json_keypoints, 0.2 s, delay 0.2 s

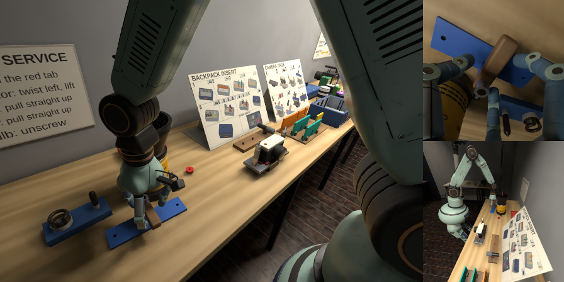R 351 162 881, -1 0 -100, 11 99 0, 58, tips 0 -37 147, 33 19 147, -32 19 147. Base. Camera 35 284 1278, 59 -60 -53, -68 -73 7
{"arm": {"points": [352.0, 162.1, 1000.7, 346.9, 123.5, 880.6, 355.5, 201.4, 880.8], "thumb": [0.0, -36.7, 147.0], "index": [32.5, 18.9, 146.7], "middle": [-32.1, 18.5, 146.8]}, "base": [0.0, 0.0, 0.000]}

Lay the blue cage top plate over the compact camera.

{"arm": {"points": [352.0, 162.1, 992.7, 346.9, 123.6, 872.6, 355.5, 201.3, 872.8], "thumb": [0.0, -36.8, 147.0], "index": [32.7, 18.9, 146.9], "middle": [-32.5, 18.3, 146.7]}}
